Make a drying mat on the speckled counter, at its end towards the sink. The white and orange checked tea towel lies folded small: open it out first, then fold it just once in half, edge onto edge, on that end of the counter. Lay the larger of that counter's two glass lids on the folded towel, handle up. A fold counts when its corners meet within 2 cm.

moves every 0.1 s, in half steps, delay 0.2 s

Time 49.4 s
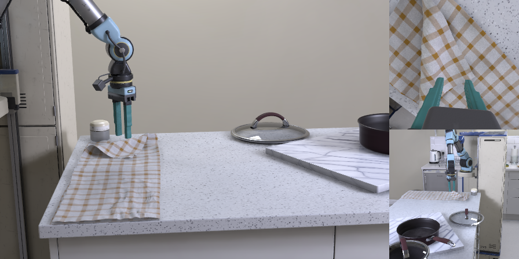C514 R449609648499600501566501424034e391480637

R511508488
hold
hold
R497498501
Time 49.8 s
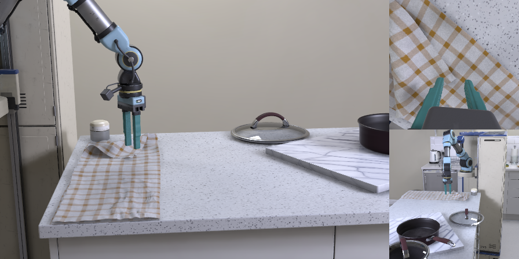C514 R454613643500600500562500422034e393483635

hold
hold
R496510502500504500496
R493522503500508500500
R493528503500510500500
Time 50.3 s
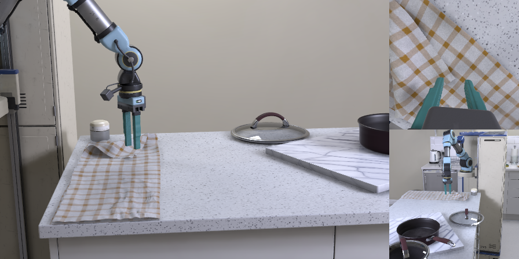C514 R453613643500600500562500422034e394483635

R493528503500508500500
R496526502500504500500
R497520501500502500500
R500510500
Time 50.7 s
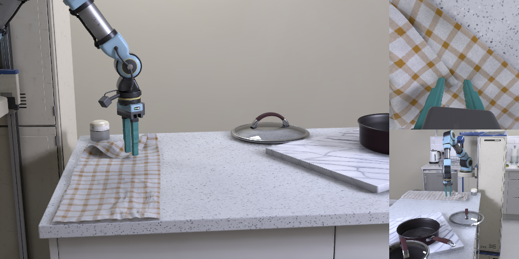C514 R452620644500600500557500418030e397486636

hold
hold
hold
R496500502500500500492
R495500504500500500490
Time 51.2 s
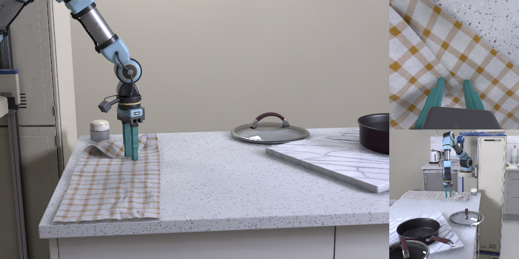C514 R452621644500600500557500418030e398486636

R495500507500500500490
R495500507500500500490
R494500508
R493500507498500499495
